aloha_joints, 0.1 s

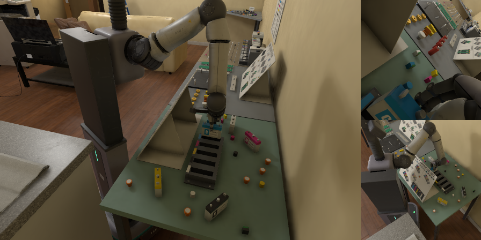R joints 145 38 -66 123 -104 58 7, 214 -398 915, 0 0 -100, 86 51 0, 17, tips 13 23 104, 20 53 105, 5 53 105, -9 36 47. Torso joints 828. Base. Camera -425 -857 1465, 58 60 -56, 73 -69 2
[2.526, 0.666, -1.155, 2.148, -1.817, 1.005, 0.115, 0.21, 0.013, 0.023, 0.104, 0.020, 0.053, 0.105, 0.005, 0.053, 0.105, -0.009, 0.036, 0.047, 0.828, 0.000, 0.000, 0.000]

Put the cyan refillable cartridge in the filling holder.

[2.521, 0.684, -1.148, 2.141, -1.819, 0.999, 0.100, 0.02, 0.014, 0.041, 0.098, 0.019, 0.045, 0.102, 0.004, 0.045, 0.102, -0.009, 0.036, 0.047, 0.828, 0.000, 0.000, 0.000]
